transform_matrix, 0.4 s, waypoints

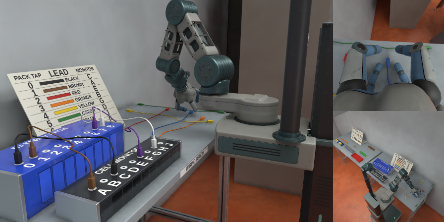R 446 -329 48, 2 -76 -65, -74 42 -52, 55, tips 0 -37 158, 37 0 158, 0 37 157, -37 0 157. Base. Camera -119 1043 360, 45 -87 -23, -89 -46 -1
matrix: -0.667 -0.745 0.018 0.446 -0.492 0.422 -0.762 -0.329 0.559 -0.517 -0.648 0.048; gripper: 0.055; thumb: 0.000 -0.037 0.158; index: 0.037 0.000 0.158; middle: 0.000 0.037 0.157; ring: -0.037 0.000 0.157
base: 0.000 0.000 0.000

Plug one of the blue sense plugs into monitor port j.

matrix: -0.672 -0.741 0.011 0.445 -0.486 0.429 -0.762 -0.329 0.559 -0.517 -0.648 0.044; gripper: 0.023; thumb: 0.000 -0.018 0.154; index: 0.012 0.000 0.151; middle: 0.000 0.014 0.151; ring: -0.013 0.000 0.151
